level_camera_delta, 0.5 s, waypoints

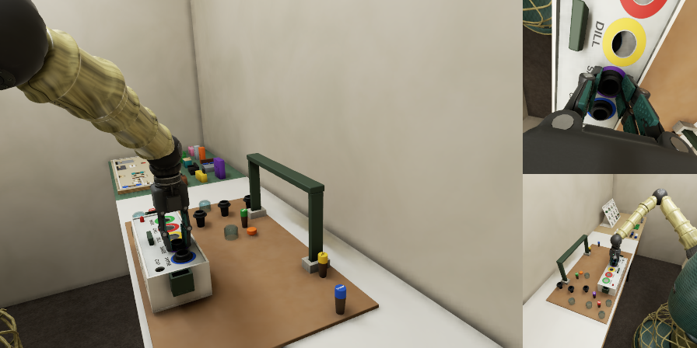R -236 415 802, 2 100 -1, 90 -1 43, 34. Base. Camera 538, -1 30 95, 100 5 0

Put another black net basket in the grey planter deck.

R500501500501501500510 B500500500
